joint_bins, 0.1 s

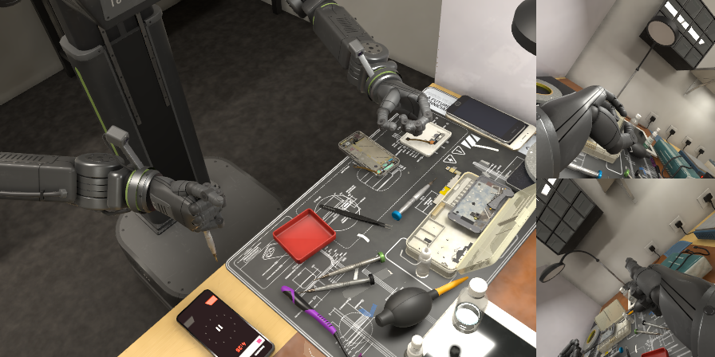R joints 39 67 -69 116 120 24 34, 531 -168 223, 40 91 -4, 92 -40 -1, 0, tips 46 84 65, 19 39 47, 4 38 45, -11 35 39, -24 37 53. L joints 14 27 -27 93 131 -2 -24, 596 104 159, 44 -89 -8, -88 -42 -22, 5, tips 15 -27 90, 15 -52 91, 5 -37 63, -9 -34 55, -18 -33 50. Torso joints 705. Base. Camera 937 -415 763, -53 39 -75, 69 72 -11

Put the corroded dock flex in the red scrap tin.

128 128 128 128 128 128 128 0 128 128 128 128 128 128 128 128 128 128 128 128 128 128 128 140 132 119 126 103 101 122 17 128 128 128 128 128 128 128 128 128 128 128 128 128 128 128 128 128 128 128
